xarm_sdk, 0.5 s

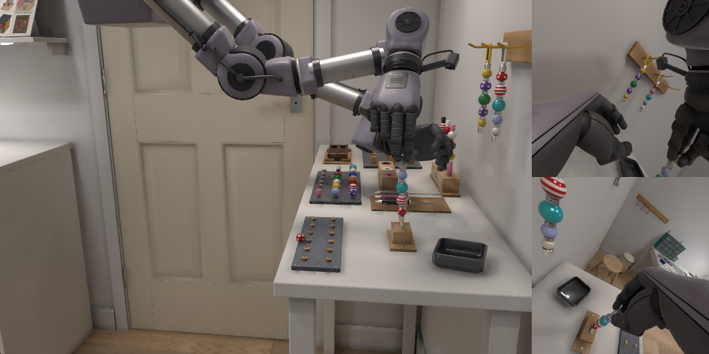R 569 -292 160, 0 0 -100, -19 -98 0, 4, tips 14 37 124, 21 57 125, 5 56 125, -11 40 64, -27 38 58. L 619 -186 142, 0 -98 -19, -95 6 -29, 21, tips 15 -29 125, 22 -65 126, 5 -65 125, -12 -65 122, -32 -65 109. Base. Camera 481 -1140 338, -17 95 -25, 99 17 -2
right.set_servo_cartesian([569.4, -291.6, 160.3, 180.0, 0.1, -11.1])
right.set_gripper_position(37)
right.move_thumb(14.4, 37.4, 124.2)
right.move_index(21.3, 56.8, 125.2)
right.move_middle(5.0, 56.5, 125.0)
right.move_ring(-11.4, 40.4, 64.5)
right.move_little(-27.0, 37.5, 58.2)
left.set_servo_cartesian([619.3, -186.1, 141.7, -123.4, -69.4, -148.5])
left.set_gripper_position(183)
left.move_thumb(15.3, -29.0, 124.7)
left.move_index(22.0, -64.8, 125.5)
left.move_middle(5.0, -64.7, 125.4)
left.move_ring(-12.4, -65.1, 121.8)
left.move_little(-31.9, -65.2, 109.3)
base.move(0.0, 0.0, 0.0)

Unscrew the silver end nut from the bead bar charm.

right.set_servo_cartesian([569.1, -292.1, 159.8, 180.1, 0.1, 24.1])
right.set_gripper_position(5)
right.move_thumb(15.7, 49.0, 120.0)
right.move_index(20.3, 50.8, 123.2)
right.move_middle(5.0, 51.3, 123.3)
right.move_ring(-11.4, 40.5, 58.5)
right.move_little(-27.1, 37.5, 54.3)
left.set_servo_cartesian([619.4, -186.1, 141.8, -123.4, -69.4, -148.5])
left.set_gripper_position(181)
left.move_thumb(15.3, -29.9, 124.2)
left.move_index(22.0, -64.7, 125.1)
left.move_middle(5.0, -64.8, 125.4)
left.move_ring(-12.6, -65.1, 121.8)
left.move_little(-31.8, -65.5, 109.3)
base.move(0.0, -0.1, 0.0)
